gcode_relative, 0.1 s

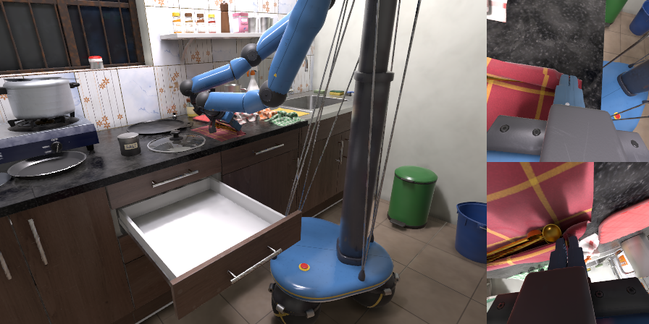R 591 -185 851, -24 -61 -75, 81 -55 20, 7. L 425 -76 837, -43 -63 -65, -82 57 0, 0. Base. Camera 61 1174 1182, 25 -90 -37, -97 -25 -4

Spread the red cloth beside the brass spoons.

T1 G91 G1 X0.4 Y0.4 Z0.7 A0.0 B0.0 C0.0 S6.8
T2 G91 G1 X0.5 Y0.3 Z0.0 A0.0 B0.0 C0.0 S0.0
